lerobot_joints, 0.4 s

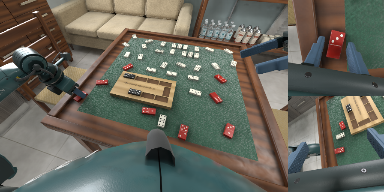R joints 38 62 -8 111 -55 88 -22, 390 -229 263, 6 85 -52, 92 -25 -29, 110. L joints 23 61 -22 116 -114 86 6, 441 314 30, 28 -16 -95, -47 -88 1, 42. Torso joints 255. Base. Head 5 50. Camera 106 7 443, 64 6 -77, 9 -100 0
{"right_j1.pos": 38.2, "right_j2.pos": 62.3, "right_j3.pos": -8.1, "right_j4.pos": 110.6, "right_j5.pos": -55.4, "right_j6.pos": 87.6, "right_j7.pos": -22.0, "right_grip.pos": 100, "left_j1.pos": 23.3, "left_j2.pos": 60.6, "left_j3.pos": -21.7, "left_j4.pos": 115.7, "left_j5.pos": -114.3, "left_j6.pos": 86.1, "left_j7.pos": 6.0, "left_grip.pos": 38, "t1.pos": 254.6, "forward.pos": 0.0, "left.pos": 0.0, "turn_left.pos": 0.0, "pan.pos": 5.0, "tilt.pos": 50.2}

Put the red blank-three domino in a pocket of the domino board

{"right_j1.pos": 38.3, "right_j2.pos": 62.3, "right_j3.pos": -8.1, "right_j4.pos": 110.6, "right_j5.pos": -55.4, "right_j6.pos": 87.6, "right_j7.pos": -22.0, "right_grip.pos": 100, "left_j1.pos": 22.1, "left_j2.pos": 60.4, "left_j3.pos": -22.2, "left_j4.pos": 115.3, "left_j5.pos": -115.4, "left_j6.pos": 84.6, "left_j7.pos": 5.7, "left_grip.pos": 38, "t1.pos": 254.6, "forward.pos": -0.2, "left.pos": 0.2, "turn_left.pos": 0.0, "pan.pos": 4.8, "tilt.pos": 50.1}
